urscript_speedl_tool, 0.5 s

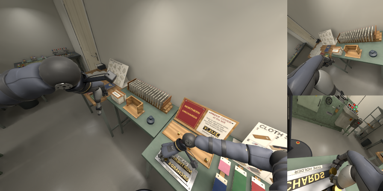R 143 704 209, 1 100 0, -99 0 -11, 17, tips 14 31 124, 24 62 125, 6 64 125, -10 42 57, -22 41 52. L -182 298 307, 0 100 0, 10 0 -100, 96, tips 15 12 123, 21 -106 124, 4 -106 125, -13 -107 122, -28 -104 102. Base. Camera 1617, 0 64 76, 100 0 0

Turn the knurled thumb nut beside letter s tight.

speedl(in_tool([0.001, 0.002, 0.000, 0.00, 0.01, 1.49]), a=5) # right
rq_move(248) # right
set_thumb([0.000, -0.006, 0.003]) # right
set_index([0.000, 0.003, 0.002]) # right
set_middle([-0.001, 0.003, 0.002]) # right
set_ring([0.000, 0.002, -0.002]) # right
set_little([-0.001, 0.003, -0.002]) # right
speedl(in_tool([0.000, 0.000, 0.000, 0.00, 0.00, 0.00]), a=5) # left
rq_move(0) # left
set_thumb([0.000, 0.000, 0.000]) # left
set_index([0.000, 0.000, 0.000]) # left
set_middle([0.000, 0.000, 0.000]) # left
set_ring([0.000, 0.000, 0.000]) # left
set_little([0.000, 0.000, 0.000]) # left
set_base([0.000, 0.000, 0.000])
